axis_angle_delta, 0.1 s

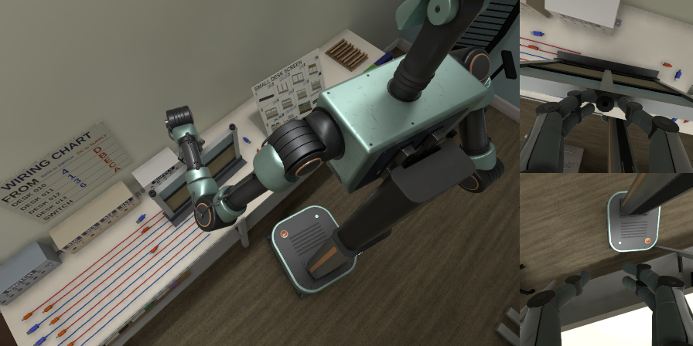R 130 -256 134, -5 4 -100, 2 100 4, 45, tips 0 -31 145, 12 30 146, -12 30 146. L 421 422 294, -1 2 -100, 44 -90 -2, 32, tips 0 25 146, 12 -24 147, -12 -24 147. Base. Camera -177 459 1271, 39 -21 -90, -47 -88 0

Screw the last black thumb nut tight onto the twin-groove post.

right position: 0.0 0.0 0.0; rotation: -0.98 0.20 0.02 0.1; gripper: 4.5; thumb: 0.0 0.0 0.0; index: 0.0 0.0 0.0; middle: 0.0 0.0 0.0
left position: 0.1 0.1 0.0; rotation: 0.00 0.00 1.00 29.5; gripper: 3.2; thumb: 0.0 0.1 0.0; index: 0.0 0.0 0.0
base: 0.0 0.0 0.0
